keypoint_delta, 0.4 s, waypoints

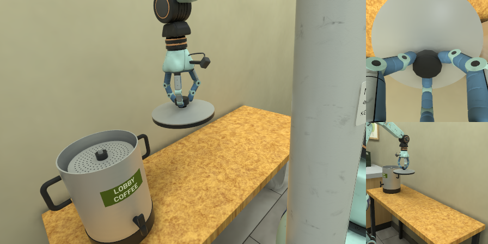R -23 205 588, 0 100 1, -91 0 -41, 38, tips 0 -27 145, 24 14 146, -23 14 145. Base. Camera 521, -4 43 90, 100 9 0

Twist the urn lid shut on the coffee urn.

R394464412477501505522500492t500523489i471483482m529484483 B500500500
